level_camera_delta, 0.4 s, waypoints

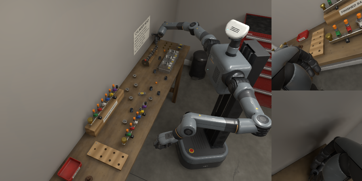R 213 1177 1908, -11 99 0, 0 0 100, 12, tips 17 30 124, 24 58 125, 6 59 124, -13 41 67. L 154 1033 599, 0 100 0, 100 0 3, 41, tips 17 -18 124, 26 -75 124, 6 -76 125, -13 -40 67. Base. Camera 1194, 0 71 71, 100 0 0

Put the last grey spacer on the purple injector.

R500502500500500500488t502517494i499491496m500493497r500500497 L500500500t500500500i500500500m500500499r500500500 B500500500
